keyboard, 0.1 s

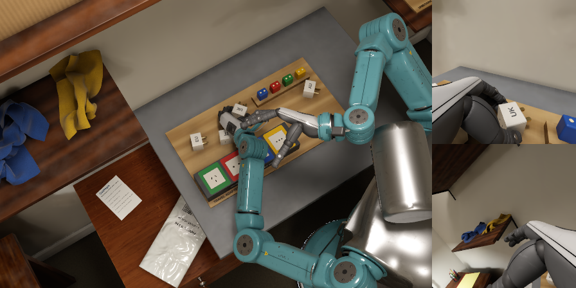R 53 1095 450, -78 30 -54, -57 -1 82, 96, tips 15 -12 123, 21 106 124, 4 106 125. L 4 1535 741, 27 69 67, 93 0 -37, 41, tips 15 -16 125, 21 -72 126, 4 -73 125. Base. Camera 2421, -4 92 38, 100 4 0

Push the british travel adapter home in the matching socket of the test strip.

L> x17 thumb 1 -9 -3 index -1 6 -2 middle 0 4 -1
